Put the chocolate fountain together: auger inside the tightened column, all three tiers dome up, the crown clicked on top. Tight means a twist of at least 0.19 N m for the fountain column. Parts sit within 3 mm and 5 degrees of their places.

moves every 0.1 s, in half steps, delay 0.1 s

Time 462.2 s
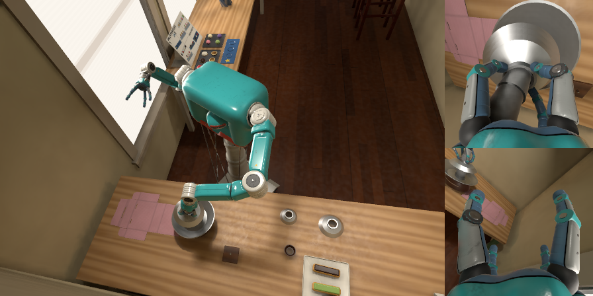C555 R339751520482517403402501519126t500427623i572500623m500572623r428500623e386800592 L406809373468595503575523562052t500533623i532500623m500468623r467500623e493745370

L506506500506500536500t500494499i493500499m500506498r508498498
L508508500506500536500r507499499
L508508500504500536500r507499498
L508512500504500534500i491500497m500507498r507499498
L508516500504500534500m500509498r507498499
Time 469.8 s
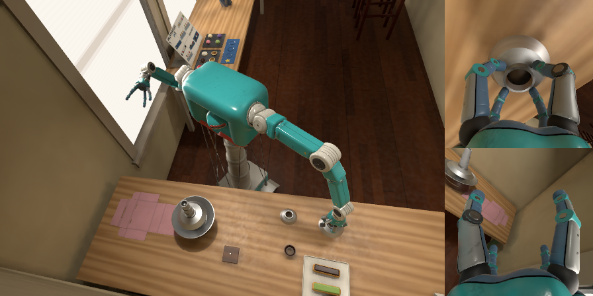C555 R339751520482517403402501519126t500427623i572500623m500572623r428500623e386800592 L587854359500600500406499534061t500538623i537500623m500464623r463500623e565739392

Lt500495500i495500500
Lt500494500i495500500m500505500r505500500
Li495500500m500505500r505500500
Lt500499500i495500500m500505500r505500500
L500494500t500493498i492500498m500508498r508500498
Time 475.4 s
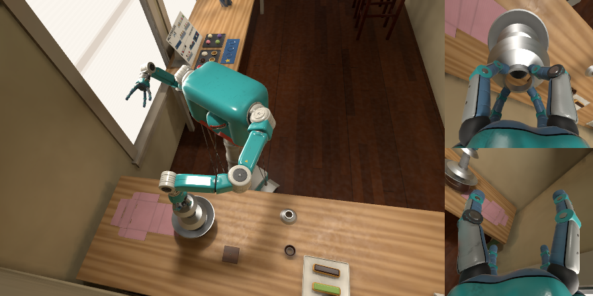C555 R339751520482517403402501519126t500427623i572500623m500572623r428500623e386800592 L405784373500600500542500591043t500528622i529500622m500472622r472500622e477739374

hold
L500512504t500475488i465499480m501536479r535499480
L498530506t500481492i473499487m501528486r527499487
L500546504t500485494i478499491m501523490r522499491
L502552502t500488496i482498493m501519492r518498493
L502542502t500490497i484498495m501516494r515498495
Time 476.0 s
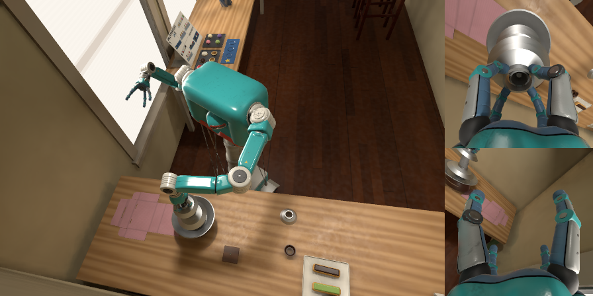C555 R339751520482517403402501519126t500427623i572500623m500572623r428500623e386800592 L405790373500600500542500591044t500529622i529500622m500471623r472500622e477743374

L502528502t500491498i486498496m501514495r513498496
L500522500t500492498i488498497m501513496r512498497
L500526500t500492498i489498497m501512497r511498497
L500532502t500493498i489498497m501511497r510498497
L502536502i490498497m501511497r509498497
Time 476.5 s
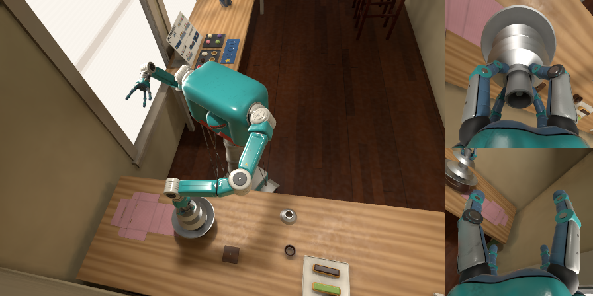C555 R339751520482517403402501519126t500427623i572500623m500572623r428500623e386800592 L405801373500600500542500591046t500530623i530500623m500471623r471500623e478748375

L502530500t500494498i490498497m501510497r509498497
L500520500i491498497m501510497r509498497
L500508500i491498497m501510497r509498497
Li491498497m501510497r508498497
Li491498498m501510497r508498498
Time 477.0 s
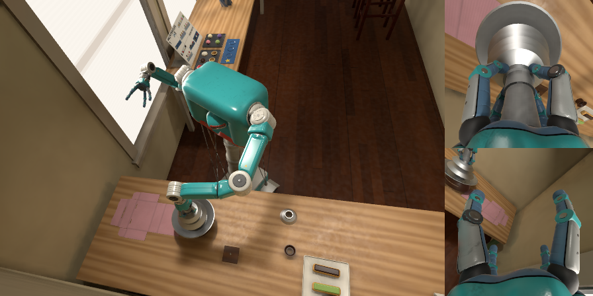C555 R339751520482517403402501519126t500427623i572500623m500572623r428500623e386800592 L405808373500600500542500591046t500530623i530500623m500471623r471500623e478751375

Li491498498m501510497r508498498
Lt500496499i493499498m501507498r506499498
L502498500500498500500t500499500i498500500m500502500r502500500
L502496500t500501500i501500500m500499500r499500500
Lt500502500i502500500m500498500r498500500
Lt500503500i503500500m500497500r497500500
Lt500504500i504500500m500496500r496500500
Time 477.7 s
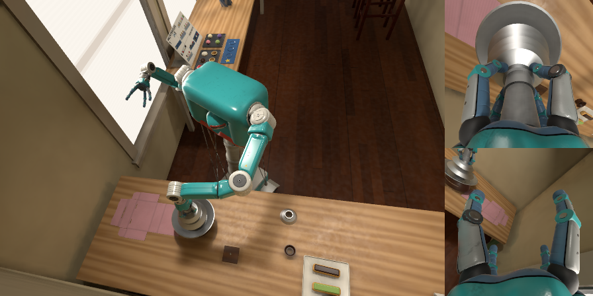C555 R339751520482517403402501519126t500427623i572500623m500572623r428500623e386800592 L405808373500600500541500591050t500532623i532500623m500469623r469500623e478751375

L500494502t500511500i512500500m500488500r488500500
L500474502t500511500m500488500r488500500
L500452502
L502436500
L502430500
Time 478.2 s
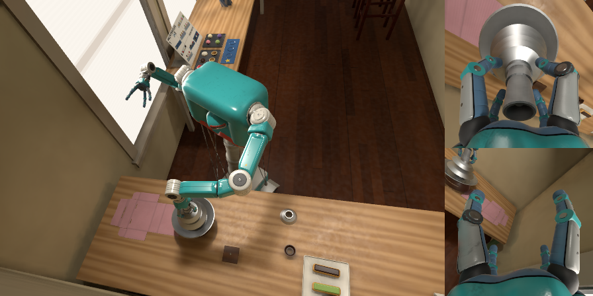C555 R339751520482517403402501519126t500427623i572500623m500572623r428500623e386800592 L405802374500600500541500591074t500544623i543500623m500457623r457500623e478749375

L500428502
L506430502500498500500t500499500i498500500m500502500r502500500
L536440502498490504500i499500500m500501500r501500500
L570452502496482508500
L594476503495478510500t500495499i493500499m500507499r507500499
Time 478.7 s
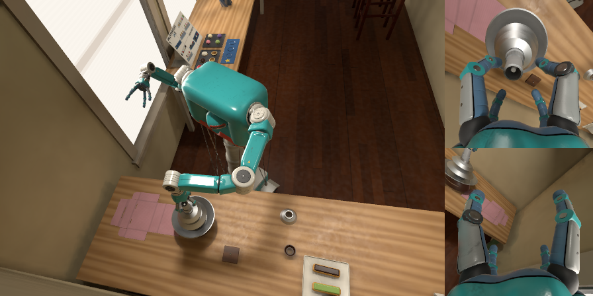C555 R339751520482517403402501519126t500427623i572500623m500572623r428500623e386800592 L410785374498600498536502593074t500543623i543500623m500457623r457500623e481740373

L604494506495478510500t500497500i497500500m500503500r503500500
L602508505495476512500t500493499i490500499m500510499r510500499
L602516503495476512500t500498500i499500500m500501500r501500500
L604520504497476512500t500496499i495500499m500506499r506500499
L602522505497476512500t500500501i501500501m500499501r498500501
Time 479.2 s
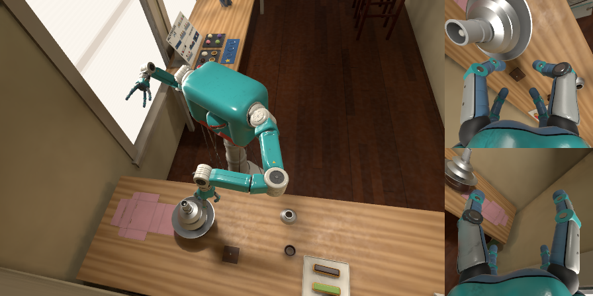C555 R339751520482517403402501518126t500427623i572500623m500572623r428500623e386800592 L438786374488599492514509599061t500538623i537500623m500463623r464500623e513739368

L600526505497476510500
L598530505499476510500i502500501m500498501
L596532505502476506500m500499500r499500500
L594532503504478500500
L594536503506478494500
